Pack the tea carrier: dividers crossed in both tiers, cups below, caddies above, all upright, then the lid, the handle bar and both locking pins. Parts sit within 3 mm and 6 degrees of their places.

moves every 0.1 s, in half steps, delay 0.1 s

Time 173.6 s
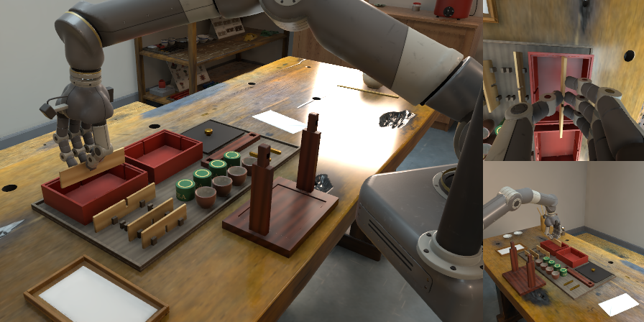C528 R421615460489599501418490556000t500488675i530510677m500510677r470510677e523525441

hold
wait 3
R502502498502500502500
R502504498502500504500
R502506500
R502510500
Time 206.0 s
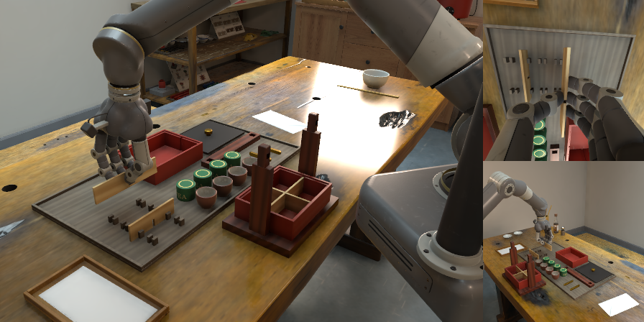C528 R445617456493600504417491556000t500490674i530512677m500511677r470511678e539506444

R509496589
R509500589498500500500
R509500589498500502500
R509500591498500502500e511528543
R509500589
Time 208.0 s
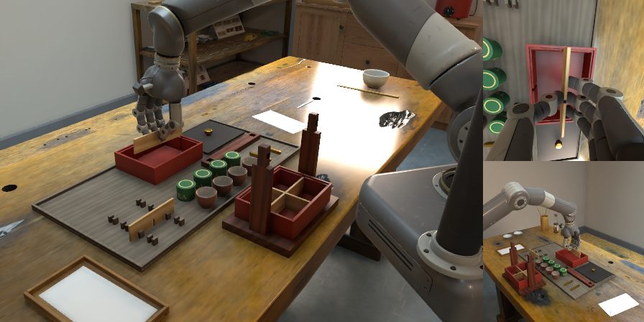C528 R452618505485599503418486556000t500490674i530512677m500511677r470511678e547516464

R500508500
R502508500
R502508502
R502506500502500498500
R500508498504500496500
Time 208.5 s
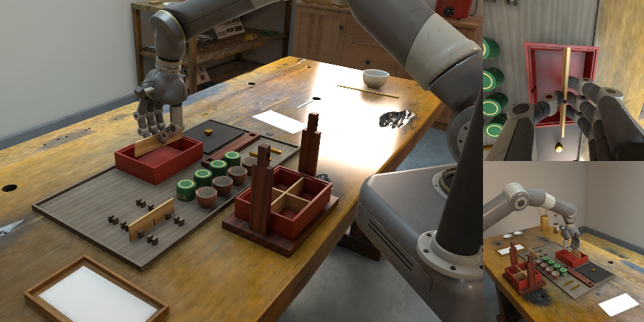C528 R452620505484599503418485556000t500490674i530512677m500511677r470511678e547517465

R498508498506500496500
R498508498506500496500
R498506498
R500504498502500498500
R500502500
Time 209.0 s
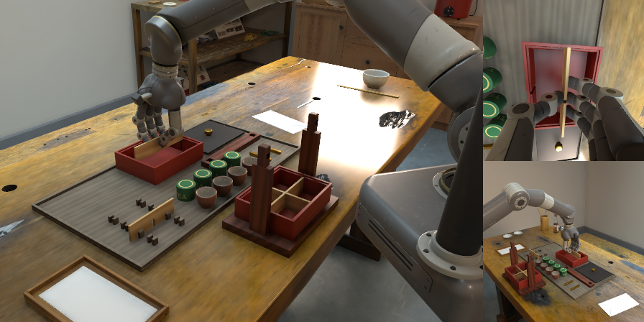C528 R452623504487599507418486555000t500490674i530512677m500511677r470511678e545517463

R500500500
hold
Rt500525486i500482492
R500500500
R500508500
R500516500
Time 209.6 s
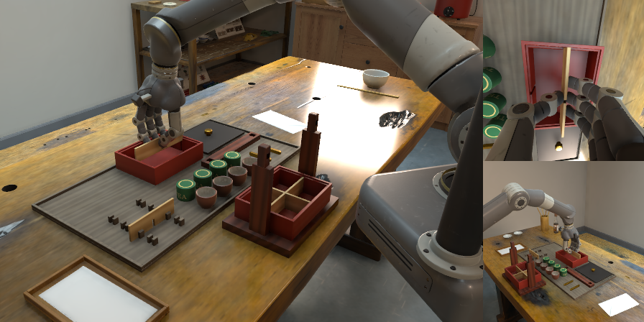C528 R452623505488599508418486555000t500490675i530511677m500511677r470511678e544517463

R502526500
R502530498
R500526498
R500518500
R500510500
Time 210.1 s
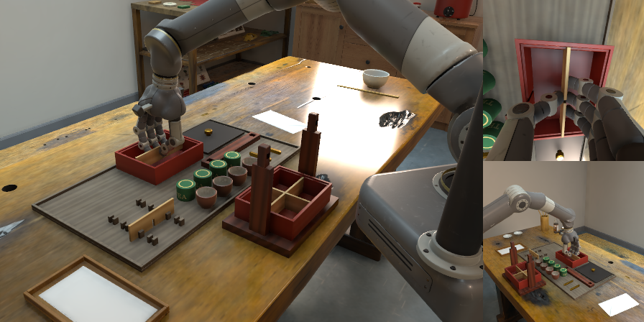C528 R452630504488599508418486555000t500490675i530511677m500511677r470511678e543520464

R500508500t500519490i500487494m500487494r500486494
Rt500507497i500495498m500495498r500495498
R500502500t500499500i500501500m500501500r500501500
Rt500498500i500502500m500502500r500502500
Rt500497500i500503500m500503500r500503500
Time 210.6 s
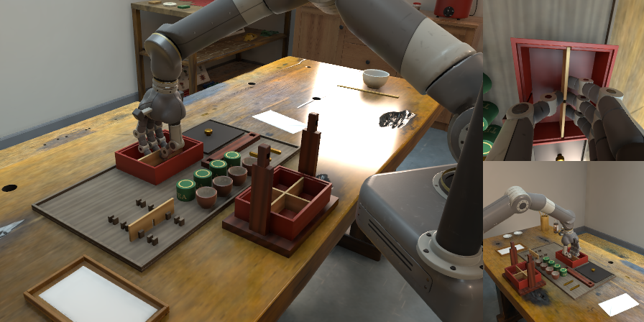C528 R452631504488599508418486555000t500488675i530512678m500512678r470512678e543521464

Rt500497500i500503500m500503500r500503500
hold
Rt500497500i500501500m500501500
Rt500497500m500501500r500501500
hold
Rt500498501i500501500
Rt500498501
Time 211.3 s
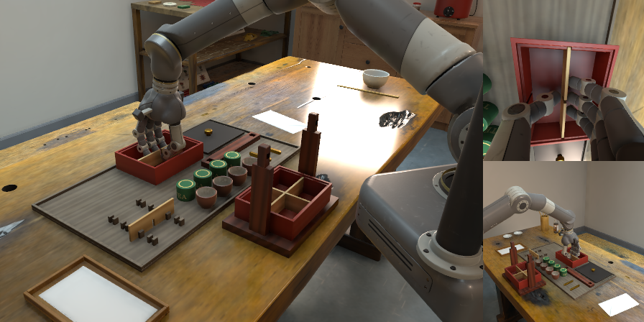C528 R452632504488599508418486555011t500482676i530516678m500516678r470516678e543521464

hold
R500496500
R500482500
R500464496
R504442476
R504430452t500501500r500499500e522450476
R506450420i500499500
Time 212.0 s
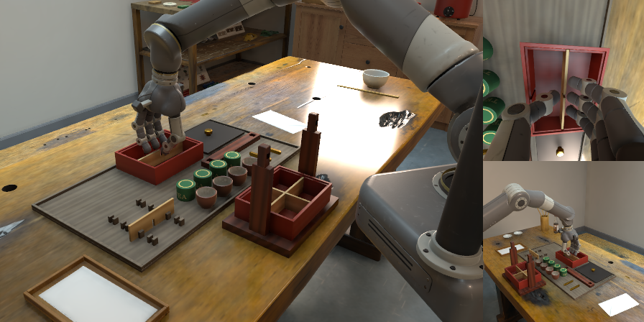C528 R452624502488599508418486555011t500482676i530517678m500516678r470516678e544516462

R508484398498500498500
R506502386498500496500
R507506384498500496500
R508506386496500496500
R508506388
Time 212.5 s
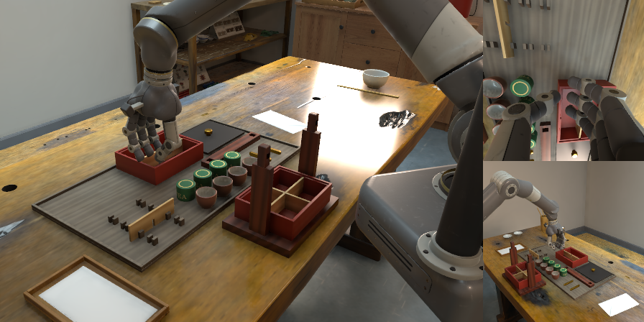C528 R454618475489599507417487555010t500482676i530516678m500516678r470515678e547503450

R506506386498502498500
R507506384498500496500
R508504390e491486465
R507508402496500498500
R505514434
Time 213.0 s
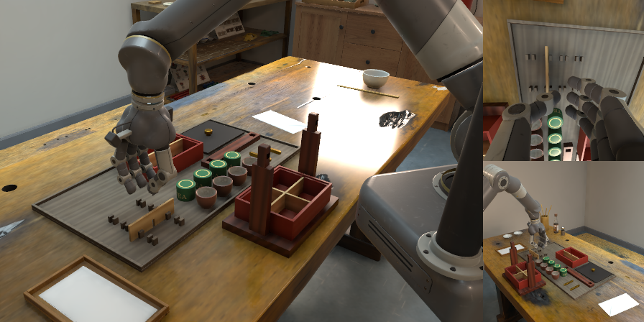C528 R456620440492600506417490555010t500483676i530516678m500516678r470515678e544497437

R503522466
R501516488
hold
hold
R502508502
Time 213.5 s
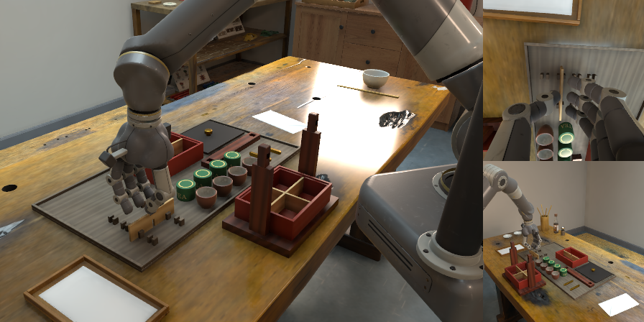C528 R457624433493600505417491555010t500483676i530516678m500516678r470515678e542498436

R502518502
R502528500
R500532500
R500528500
R500520500
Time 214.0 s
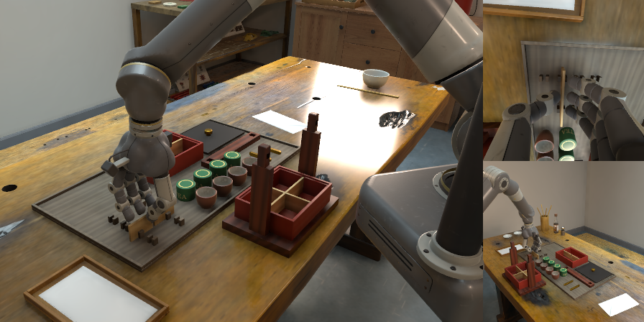C528 R457630434493600504417492556010t500483676i530516678m500516678r470515678e540501437

R502512500
R500508500
hold
hold
Rt500504500i500496500m500497500r500496500
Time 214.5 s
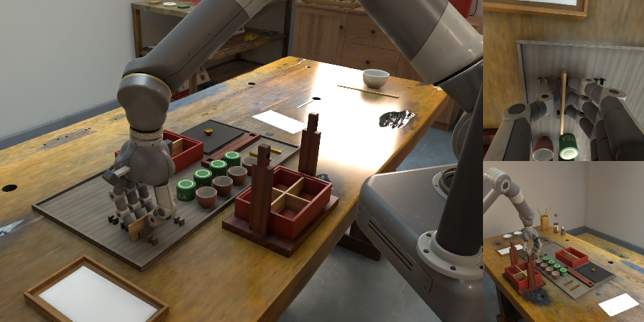C528 R457633433493600504417491556010t500483676i530516678m500516678r470515678e539502437

Rt500505500m500496500r500495500
R500500500t500505500i500495500r500495500
Rt500505500i500495500m500496500r500495500
Rt500500499i500495500m500496500r500499500
Ri500501500m500496501
